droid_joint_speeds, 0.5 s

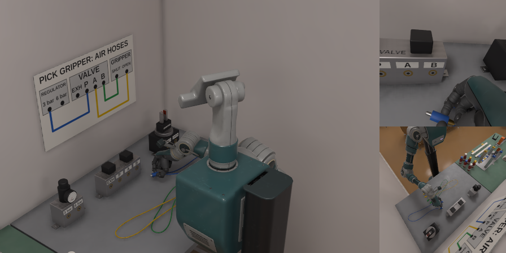R joints 14 44 -12 101 -139 63 -132, 570 -275 40, 11 40 -91, 92 -38 -6, 1, tips 17 35 106, 18 58 108, 6 44 64, -10 41 57, -21 41 51. Torso joints 745. Base. Camera -621 904 1224, 57 -66 -50, -75 -66 0

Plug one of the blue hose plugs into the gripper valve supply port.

[0.24, -0.24, -0.10, 0.11, -0.41, 0.64, 0.76, 1.00, 0.000, 0.002, -0.001, 0.000, -0.002, -0.001, 0.000, 0.000, 0.000, 0.001, 0.003, -0.001, -0.001, 0.002, -0.002, -0.001, 0.000, 0.000, 0.000]
